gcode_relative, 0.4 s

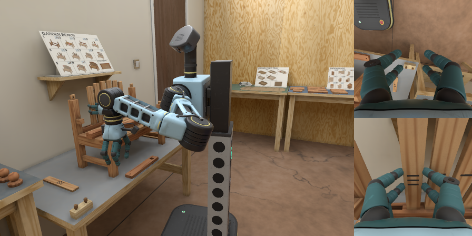R 682 -33 347, 98 -20 0, -20 -98 0, 34, tips 18 -25 131, 19 25 131, -19 25 131, -19 -25 130. L 215 470 295, 0 0 -100, 0 100 0, 43, tips 18 30 131, 19 -30 131, -19 -30 131, -19 30 131. Base. Camera -209 1116 648, 28 -92 -27, -96 -28 -3

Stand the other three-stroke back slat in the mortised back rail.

T1 G91 G1 X0.0 Y0.0 Z0.0 A0.0 B0.0 C0.0 S39.9
T1 M100 (thumb) 0.4 -22.2 5.5
T1 M100 (index) -1.0 35.6 14.2
T1 M100 (middle) -1.0 35.6 14.1
T1 M100 (ring) -1.0 -35.2 14.2
T2 G91 G1 X0.0 Y0.0 Z0.0 A0.0 B0.0 C0.0 S43.7
